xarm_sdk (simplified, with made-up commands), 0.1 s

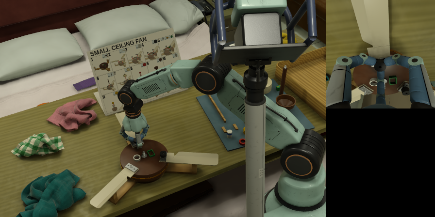R 467 378 77, 0 0 -100, -63 -78 0, 21, tips 0 -19 132, 15 8 132, -16 10 132. Base. Camera -707 728 1290, 70 -28 -65, -42 -91 -6
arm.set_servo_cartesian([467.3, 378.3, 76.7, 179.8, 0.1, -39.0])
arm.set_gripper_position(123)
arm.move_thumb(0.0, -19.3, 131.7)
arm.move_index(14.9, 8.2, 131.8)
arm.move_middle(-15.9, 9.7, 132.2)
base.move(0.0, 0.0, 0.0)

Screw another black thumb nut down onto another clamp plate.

arm.set_servo_cartesian([467.3, 378.3, 76.6, 179.8, 0.1, -37.7])
arm.set_gripper_position(106)
arm.move_thumb(0.0, -19.3, 131.1)
arm.move_index(14.4, 8.1, 131.2)
arm.move_middle(-15.4, 9.2, 131.7)
base.move(-0.2, -0.1, 0.0)
